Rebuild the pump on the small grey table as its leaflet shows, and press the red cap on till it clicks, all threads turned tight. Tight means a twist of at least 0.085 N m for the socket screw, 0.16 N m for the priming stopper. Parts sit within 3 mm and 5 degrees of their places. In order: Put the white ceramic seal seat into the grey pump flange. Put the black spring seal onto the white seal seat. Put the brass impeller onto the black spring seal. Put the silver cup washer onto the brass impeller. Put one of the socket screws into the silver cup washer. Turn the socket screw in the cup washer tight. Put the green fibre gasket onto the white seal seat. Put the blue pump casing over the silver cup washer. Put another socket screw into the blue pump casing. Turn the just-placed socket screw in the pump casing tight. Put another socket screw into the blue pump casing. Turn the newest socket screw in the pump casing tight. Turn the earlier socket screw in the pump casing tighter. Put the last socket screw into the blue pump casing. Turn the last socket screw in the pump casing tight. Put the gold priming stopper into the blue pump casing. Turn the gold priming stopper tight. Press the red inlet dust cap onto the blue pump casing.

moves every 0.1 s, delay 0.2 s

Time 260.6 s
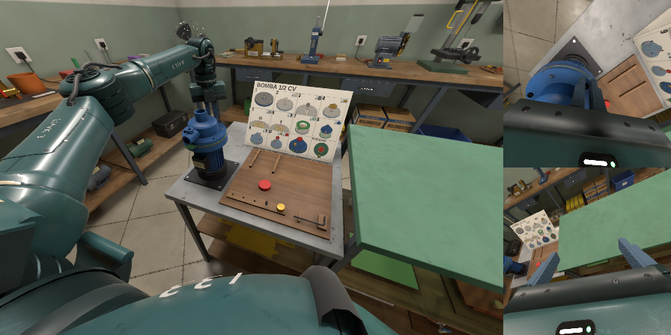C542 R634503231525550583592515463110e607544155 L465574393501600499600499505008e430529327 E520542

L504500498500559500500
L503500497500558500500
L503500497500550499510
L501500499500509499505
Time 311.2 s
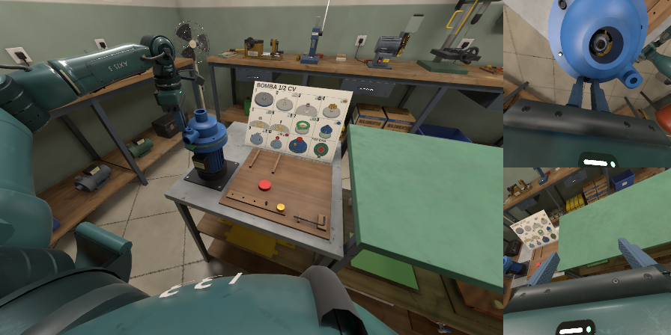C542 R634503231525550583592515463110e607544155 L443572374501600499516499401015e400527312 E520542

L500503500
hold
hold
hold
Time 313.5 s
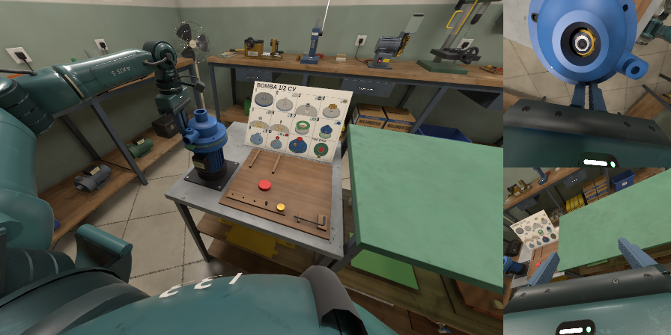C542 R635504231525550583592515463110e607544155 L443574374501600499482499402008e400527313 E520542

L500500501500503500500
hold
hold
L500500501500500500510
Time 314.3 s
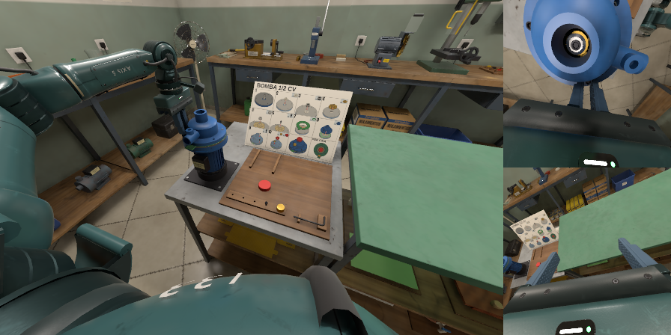C542 R635504231525550583592515463110e607544155 L443574375501600499471499404013e400527313 E520542

L500499499500482500500
L500499499500474500500
L500499499500472500500
L501499500500478500500
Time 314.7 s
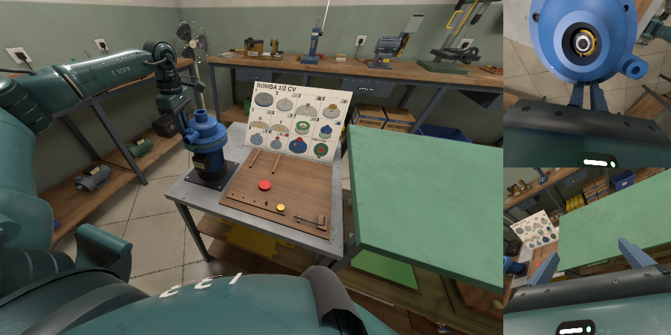C542 R635504231525550583592515463110e607544155 L443574374501600499494499400013e400527312 E520542

L502500500500489500500
L502500500
hold
hold
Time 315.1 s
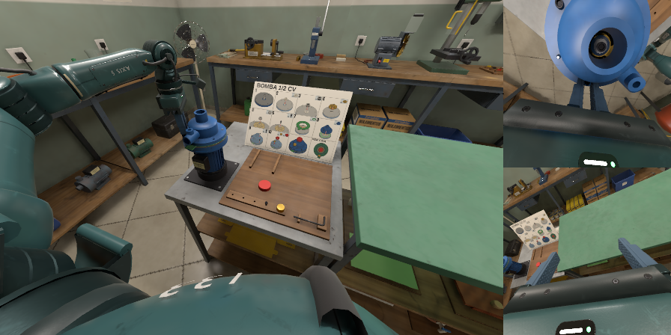C542 R634504231525550583592515463110e607544155 L443574374501600500515499401013e400527312 E520542

hold
L500500500500500500487
hold
hold
hold
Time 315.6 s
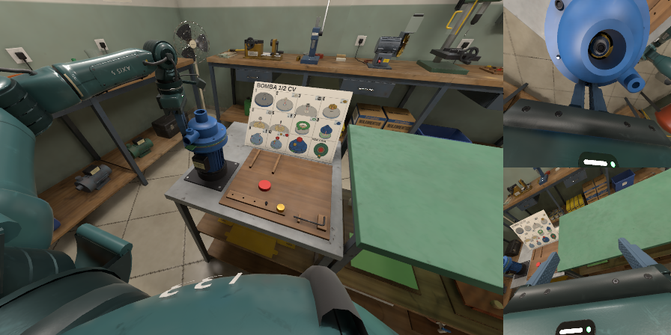C542 R634504231525550583592515463110e607544155 L443573374501600500514499401009e400527312 E520542

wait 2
L500500500500508500500
L500500500500514500500
L500500500500510500500
L500500500500504500500
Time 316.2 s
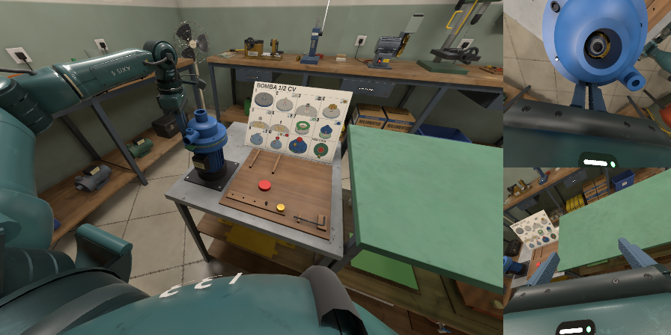C542 R634504231525550583592515463110e607544155 L443573374501600500504499400008e400527312 E520542

hold
hold
L500500500500507500500
L500500500500512500500
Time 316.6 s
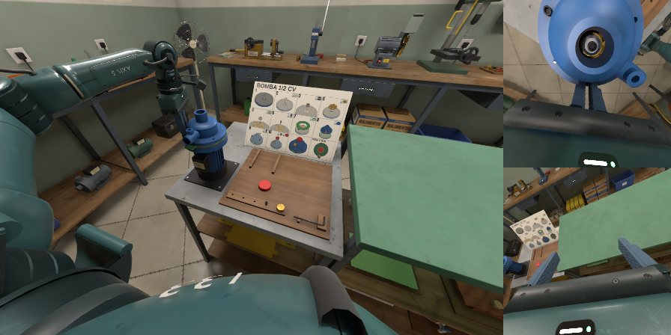C542 R634504231525550583592515463110e607544155 L443573374501600500500500400008e400527312 E520542

L500500500500509500500
hold
hold
L500500500500501500510
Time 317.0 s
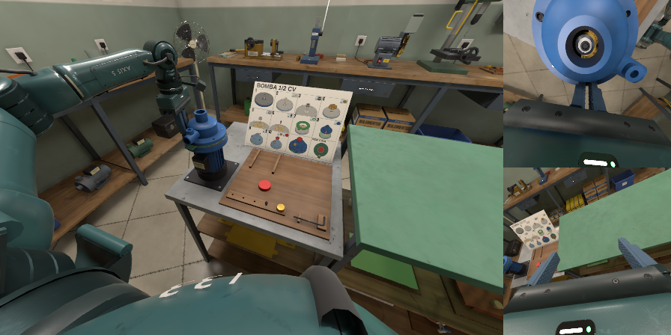C542 R635504231525550583592515463110e607544155 L443573374501600499489500401008e400528313 E520542

L500500500500500500507
L500500500500500500500
hold
hold
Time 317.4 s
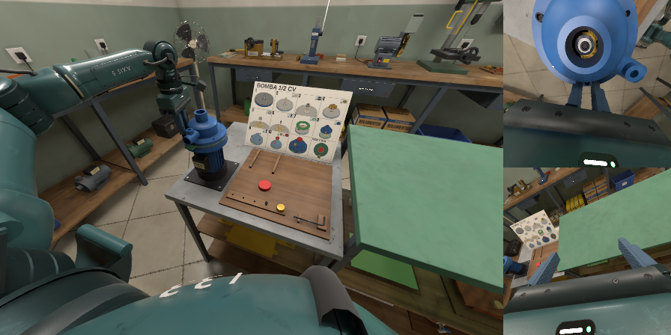C542 R634504231525550583592515463110e607544155 L443573374501600500488500401015e400528313 E520542

hold
L499492497e499494498
L499483494500498500500
L500473488500491500500
L503467480500482500500
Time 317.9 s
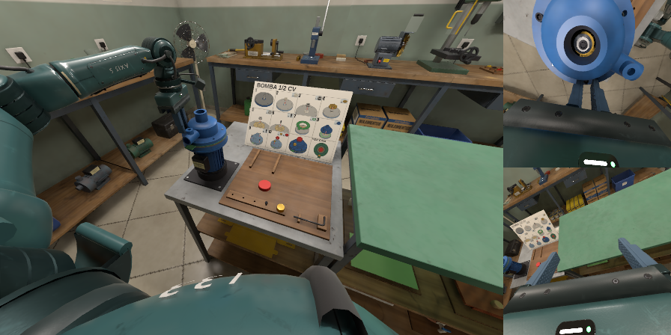C542 R634504231525550583592515463110e607544155 L443570373501600500489500401015e400525312 E520542

L511468470499474500500
L521475462499469500500
L531491459499464500500
L537506461499461501503e501494499
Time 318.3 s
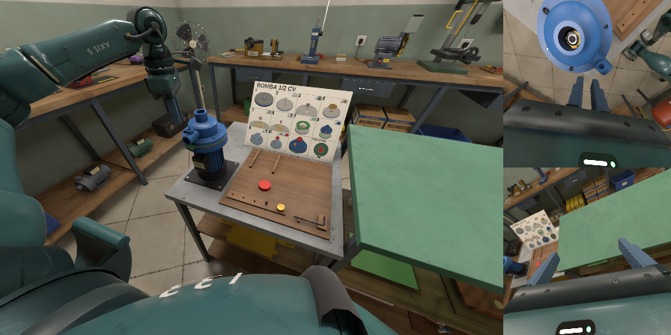C542 R635504231525550583592515463110e607544155 L448557361501600500526500403015e397522308 E520542

L539517465499459500500
L539524469499459500500
L538529474498458500500
L537531477499458500500
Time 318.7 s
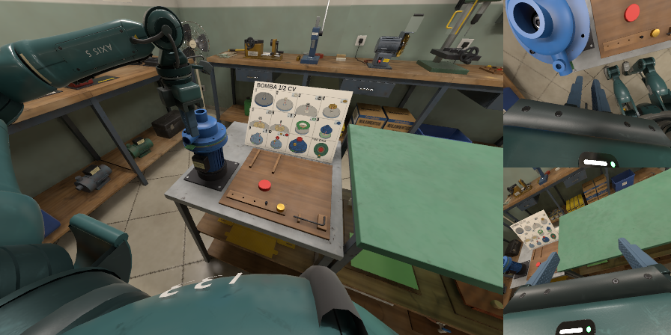C542 R634503231525550583592515463110e607544155 L464562345501600500576500435018e398521309 E520542

L536532479499458500500e518497513
L536533481499458500500
L537535484500458500503
L538536486500459500500
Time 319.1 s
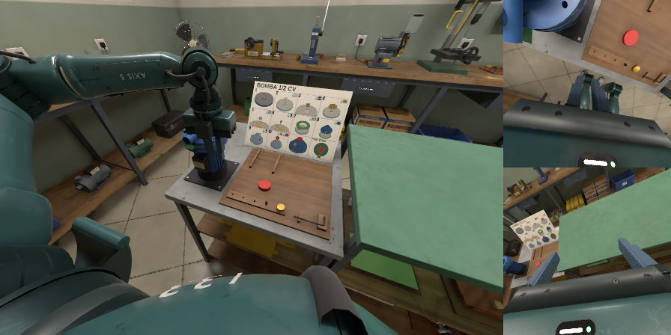C542 R635504231525550583592515463110e607544155 L480576336500600499600500493018e407520316 E520542

L538538489500460500500
L539539492500461499500
L539540495500463499500e542510516
L537538498500469500500e542511513
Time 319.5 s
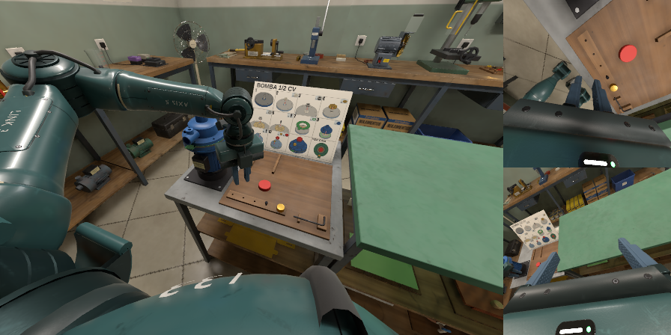C542 R634504231525550583592515463110e607544155 L497594330501600499586500552021e423523324 E520542

L531532502500476500500
L524525505500483500500
L516516505500491499500
L510509503
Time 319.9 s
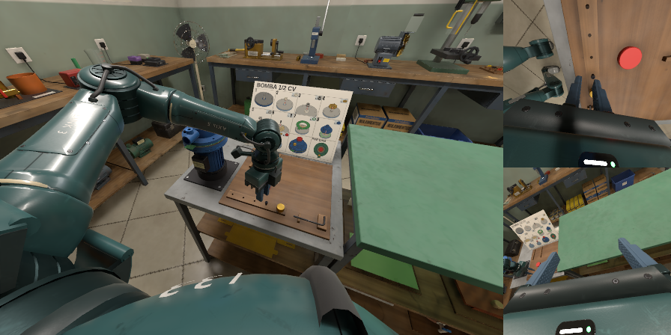C542 R634503231525550583592515463110e607544155 L511608330500600499561501579021e439528329 E520542

L504503502
L501501501
hold
hold
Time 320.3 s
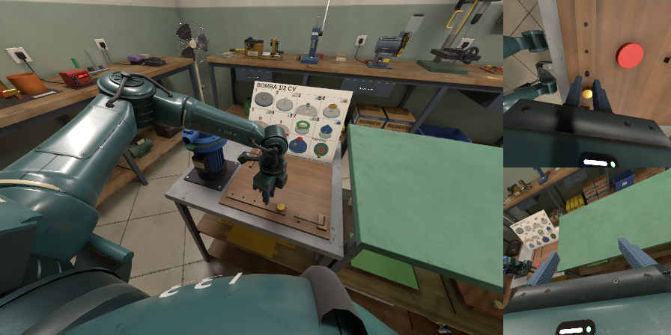C542 R634503231525550583592515463110e607544155 L514610331501600499559500581021e442530329 E520542

L499507500501500501500
L498514500
L498516499
L499513499
L500507500
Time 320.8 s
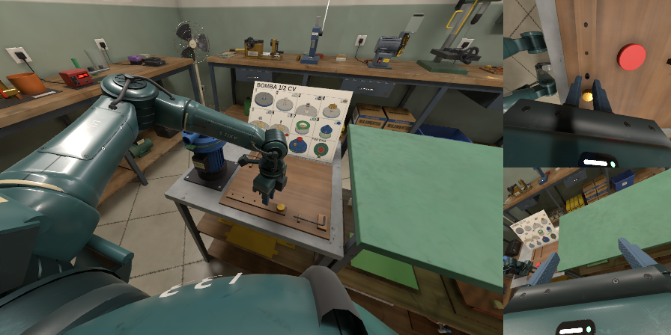C542 R634503231525550583592515463110e607544155 L513614331501600500559500581021e442532329 E520542

L500502500501500500479
hold
hold
hold
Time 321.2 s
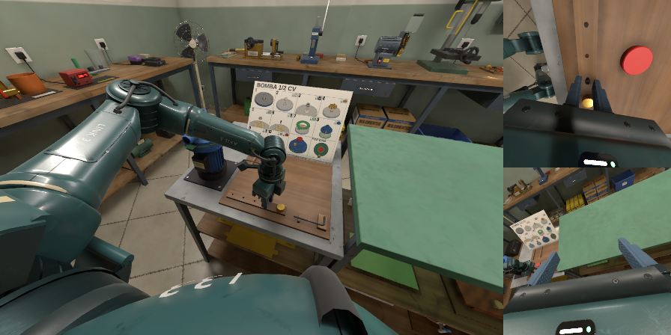C542 R634503231525550583592515463110e607544155 L513617331500600500559499581016e443533329 E520542

hold
hold
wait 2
L499490501
L497479503
